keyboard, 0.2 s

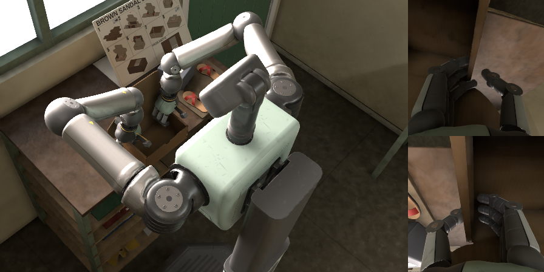R -30 1466 1123, -8 99 8, -62 2 -78, 16, tips 0 -22 143, 23 11 143, 0 12 143, -23 12 143. L -171 1425 968, -17 97 18, -59 5 -80, 24, tips 0 20 144, 23 -20 147, 0 -22 147, -23 -3 140. Base. Camera 2348, 7 81 58, 100 -8 0

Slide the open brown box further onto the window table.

R> d1 x16 L> d1 r1 x15 middle 0 1 0 ring 0 -6 -2
